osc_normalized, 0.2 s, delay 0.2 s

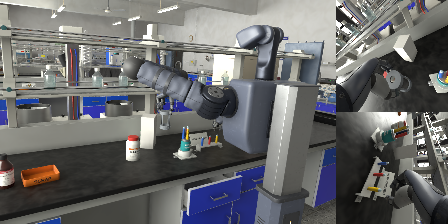R 615 -189 928, 57 -9 -82, 15 99 0, 13, tips 15 27 124, 15 66 125, 6 44 75, -10 40 66, -21 39 60. L 499 235 1089, 0 0 -100, -90 -44 0, 51, tips 15 -13 124, 24 -79 126, 6 -78 125, -10 -43 56, -22 -42 50. Base. Camera -737 733 1372, 90 -37 -21, -37 -93 5

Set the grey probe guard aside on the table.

[0.000, 0.000, 0.000, 0.000, 0.000, 0.000, 0.74, 0.000, 0.000, 0.000, 0.000, 0.000, 0.000, 0.000, 0.000, 0.000, 0.000, 0.000, 0.000, 0.000, 0.000, 0.000, -0.007, 0.053, -0.238, 0.000, 0.001, -0.222, 0.25, 0.001, -0.013, -0.004, -0.005, 0.008, 0.000, 0.000, 0.007, -0.002, 0.000, 0.000, 0.000, 0.000, 0.000, 0.000, 0.000, 0.000, 0.000]
